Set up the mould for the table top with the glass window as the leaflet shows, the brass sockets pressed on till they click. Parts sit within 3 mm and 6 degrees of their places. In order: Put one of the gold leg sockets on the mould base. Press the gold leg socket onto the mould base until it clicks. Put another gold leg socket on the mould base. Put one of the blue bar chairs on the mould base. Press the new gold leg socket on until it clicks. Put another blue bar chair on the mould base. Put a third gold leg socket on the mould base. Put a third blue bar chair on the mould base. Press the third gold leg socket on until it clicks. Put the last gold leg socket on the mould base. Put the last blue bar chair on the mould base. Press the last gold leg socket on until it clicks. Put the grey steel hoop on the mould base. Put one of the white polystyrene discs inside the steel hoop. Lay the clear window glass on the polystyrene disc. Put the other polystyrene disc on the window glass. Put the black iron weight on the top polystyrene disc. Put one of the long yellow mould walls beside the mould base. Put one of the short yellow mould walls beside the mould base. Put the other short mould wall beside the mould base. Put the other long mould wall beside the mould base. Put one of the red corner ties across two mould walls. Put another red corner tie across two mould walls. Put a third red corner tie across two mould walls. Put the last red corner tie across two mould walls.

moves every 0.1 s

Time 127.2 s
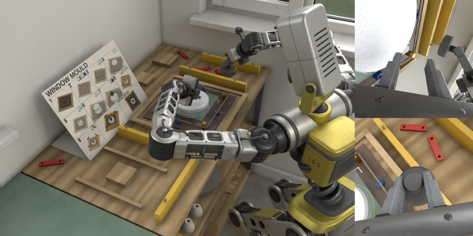C540 R549713593462577551580500560029e639680584 L518721554550553568531415543037e485690445

R462495469500468501500 L466498462500488500500
R463496468500469500500 L467498462501488500500
R463495468501469500500e484505497 L467498463501489500500
R462496466501468501500e479505495 L469497465501490500500
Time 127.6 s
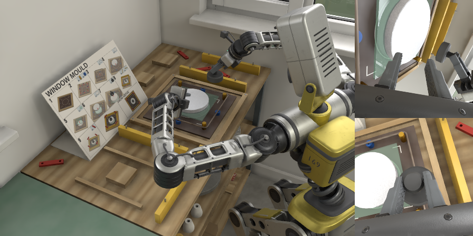C540 R533712580443577529545500589029e632683583 L503720538538552576523415547037e489697425

R462496465500468501500e475508493 L472498468500490499500
R461500464500470500500e470511490 L481499477500493499500
R461504464500472501500e466512487 L491500489500497500500
R467511469500476501500
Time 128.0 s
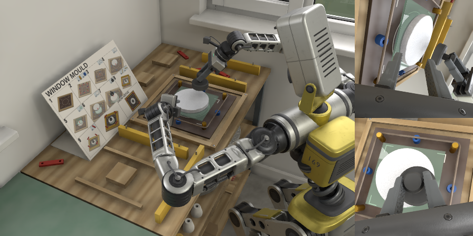C540 R515713565436577501502500600029e619687579 L495720529530552580518414549037e494702415

R477520478500481501500 L500500501500500500500
R487520487500488500500
R496511495
R500500499 L501499499
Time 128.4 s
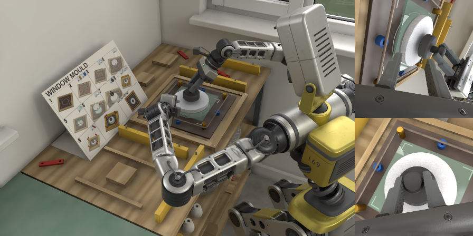C540 R508720559437577489483500599029e613693576 L494720529530552580518414549037e494702415

R502497500500500501500
hold
R501498500
hold
hold
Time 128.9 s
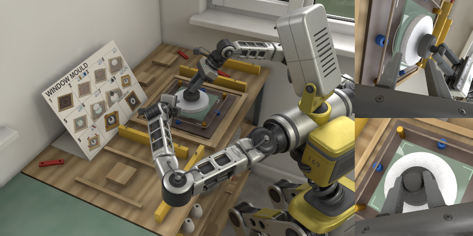C540 R508720559437577489483500599029e613693576 L495720529530552580518414549037e494702415

R500500500
R500503500
R500505500 L500500500
R500504500
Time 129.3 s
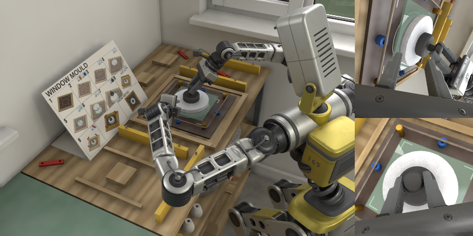C540 R508723559437577489483500599029e613694576 L495720529530552580518414549037e494702415

hold
R501500500
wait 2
R500502500500500499510
R500502500500500499509
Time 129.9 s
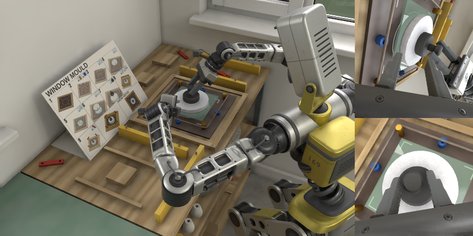C540 R508723559437577489483500599039e613694576 L495720529530552580518414549037e494702415

hold
hold
R501492500
R500477500
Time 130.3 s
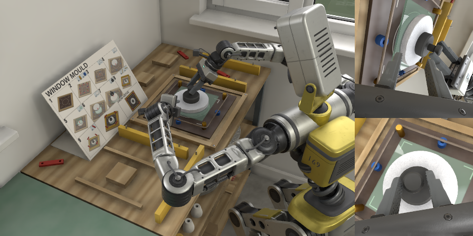C540 R508721559437577489483500599038e613694576 L495720529530552580518414549037e494702415

R503471511500503499500
R508479529499507497500
R512490546499512496500
R513501552499515495500
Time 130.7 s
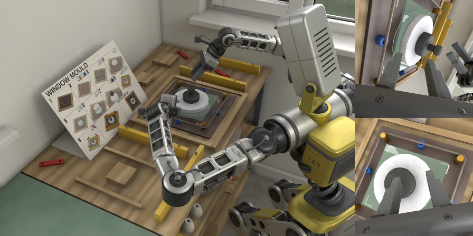C540 R512713573440580496495502600038e614688576 L495720529530552580518414549037e494702415

R513507553499517494500
R513510551499518494500
R513510549500518495500
R513511549500518495500
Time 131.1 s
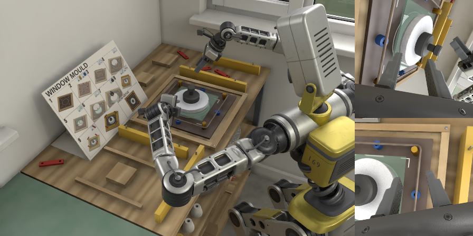C540 R518717594447584510521502598038e616688577 L495720529530552580518414549037e494702415

R513514549500518496500
R512519549501518497500
R511526543501516498500
R508531531501513498500
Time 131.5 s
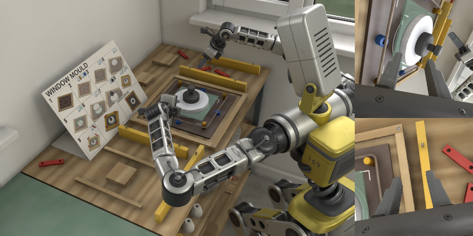C540 R523726613454586522544501590038e616690577 L495720529530552580518414549037e494702415

R505526519501508499500
R502514508
R501503502500501500500
hold
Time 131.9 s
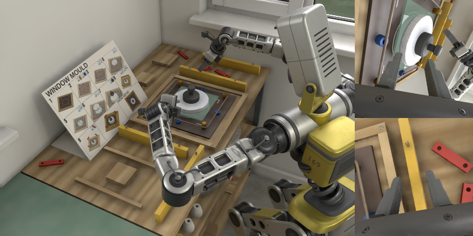C540 R524732616456587525549500587038e615693578 L495720529530552580518414549037e494702415

hold
R510502494500500500495
R521505488
R527507486
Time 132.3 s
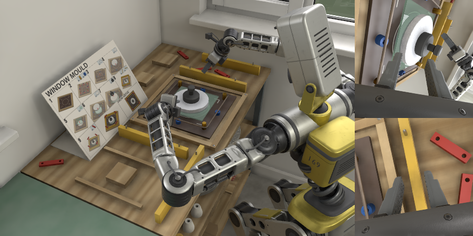C540 R530733613456586525549500587033e622693581 L495720529530552580518414549037e494702415

R524508486
R515511491
R506514497
R500515500
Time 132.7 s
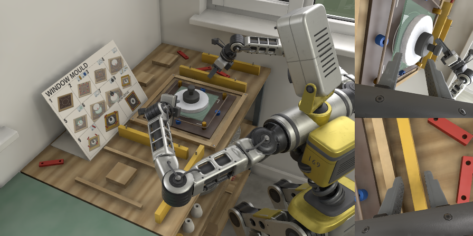C540 R535738610456586525549500587033e630695584 L495720529530552580518414549037e494702415

R500513500
R500508500
hold
hold
hold
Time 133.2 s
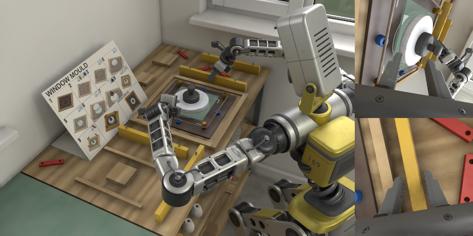C540 R535741610456587525549500587033e630696584 L495720529530552580518414549037e494702415

R500500500500500500467 L500500500500500500496
hold
hold
hold
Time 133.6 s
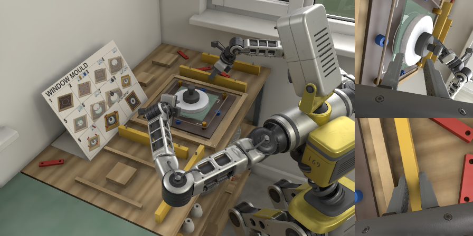C540 R535741610457587524549500587017e630696584 L495720529530552580518414549033e494702415

R499492499500498500500 L497501495496500502500
R500477496500495500500 L491503484488501506500
R500461488501490501500 L487504475481502509500
R503454478500485501500 L486505472476502511500
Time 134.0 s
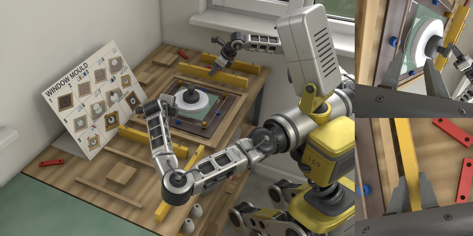C540 R535732608455587521542500591017e631693584 L491721523527565571525424561033e494701416

R504455468500481500500 L486506472472503513500
R505460460500479500500 L486506472470503513500
R505465454500477500500 L485506471470503513500
R506469450500475500500 L485507470470504512500e492482521
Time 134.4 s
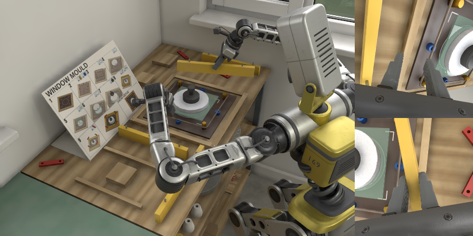C540 R537715592450587507513500599017e634686584 L485724511514592537539461583033e490696423

R507472448500473500500 L486510471472504511500
R507474448500472500500 L487515474474504510500
R508474447499472500500 L491515482481503507500
R508475447500472500500 L496508492
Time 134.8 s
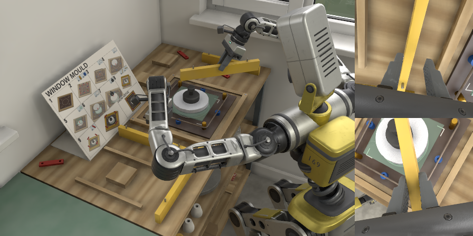C540 R540704569452587487473500596017e633683583 L480729501501600502547498588033e488691430

R508484446500472500500 L499501498498500501500
R508500447500472500500
R508519454499473500500 L500500500
R507537465499475500500e493522502
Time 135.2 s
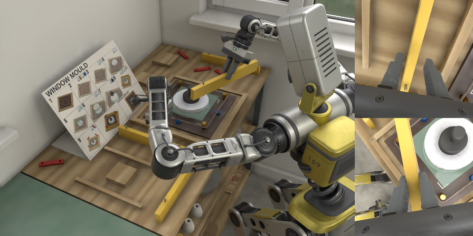C540 R543703548461587469437500577017e628685582 L479729500500600500547500588033e488691430

R505548476500477500500
R504553486500479500500
R503552492500482500500
R503549496500486500500
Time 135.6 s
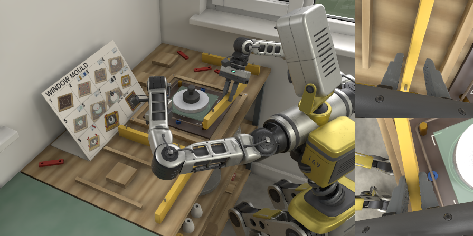C540 R544725540473587458416500554017e626698583 L479729500500600500547500588033e488691430

R502535498500491500500
R501516500
R500503500
hold
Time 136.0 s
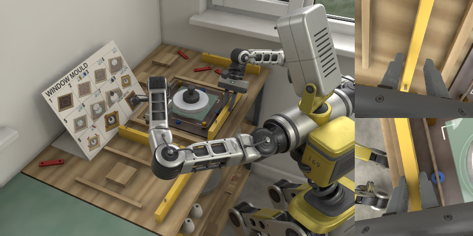C540 R545734540476587456412500547017e625703583 L479729500500600500547500588033e488691430

hold
R500498498498499500500 L492506504
R501498497496499501500 L484512509
R501501498 L480515511
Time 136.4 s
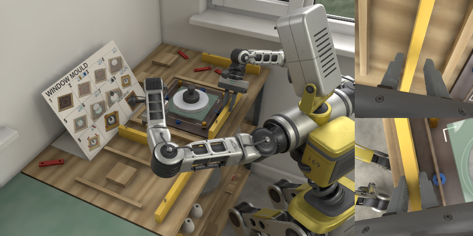C540 R545734539476585453411501546017e626704583 L475732503500600500547500588033e487691432

R500503500 L481515509
R497503501 L488516505
R495502503 L496517502
R499502504 L500516501
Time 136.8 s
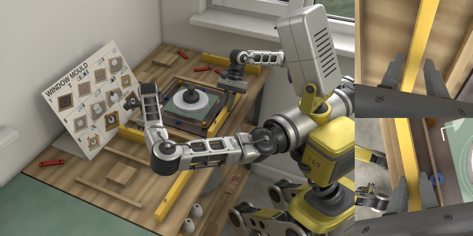C540 R544735540476585454411500546017e625704583 L471739505500600500547500588033e486692435

R504503503 L500514500
R504505502500500500500 L500508500
R501507500500500499500
R500508500500500499500
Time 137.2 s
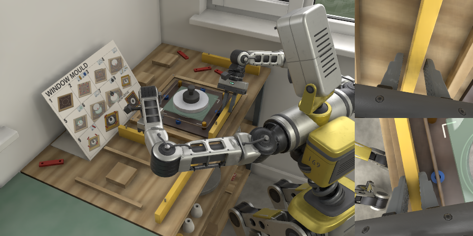C540 R545736540477586455411500546017e626704583 L471742505500600500547500588033e486692434

R500509500500500499500
hold
hold
L500501500500500500467
hold
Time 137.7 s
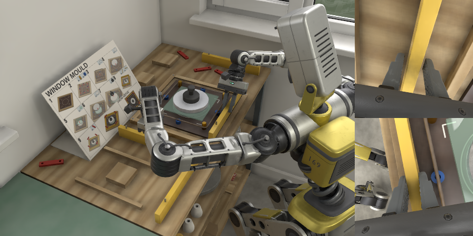C540 R545736540476586455411499546017e626704583 L471742505500600500547500588017e486693434

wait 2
R500507499
R501502499
R501498499
R501493498
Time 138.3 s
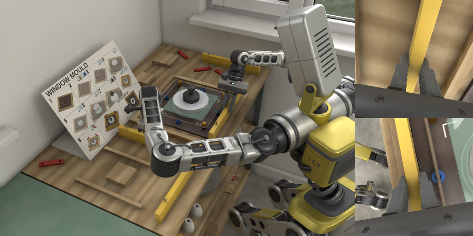C540 R545736540477586455411500546017e626704583 L471742505500600500547500588017e486693434

R500491499
R500494500500500500500
R500498500
hold
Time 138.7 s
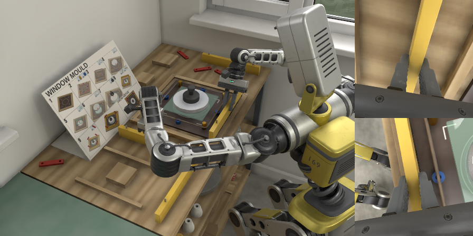C540 R545733539477587455411501546017e625703583 L471742505500600500547500588017e486693434

hold
hold
R500501499498500501500
R500502497496501501500
R500503498
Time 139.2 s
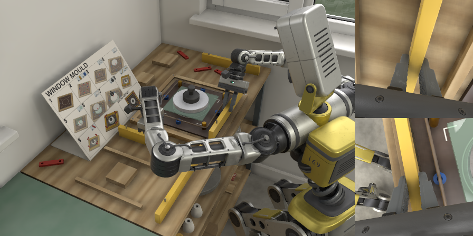C540 R545734539476585453412501547017e626704583 L471742505500600500547500588017e486693434

R500504500
R497503502
R496502502
R499502503
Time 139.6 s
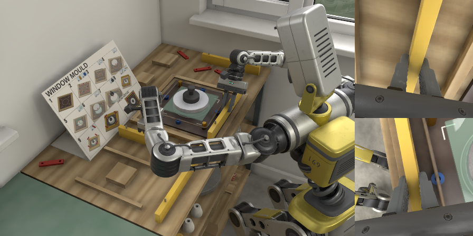C540 R544735539476585453412501547017e625705583 L471742505500600500547500588017e486693434

R503504503
R503503503501500500500
R501503501502500499500
R500504500502500499500
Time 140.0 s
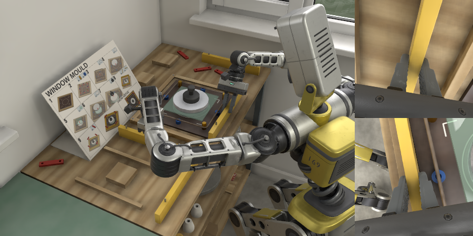C540 R545737540477586454412501547017e626705583 L471742505500600501547500588017e486693434

R500504500502500499500
hold
R500500500
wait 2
R500501500501500499510
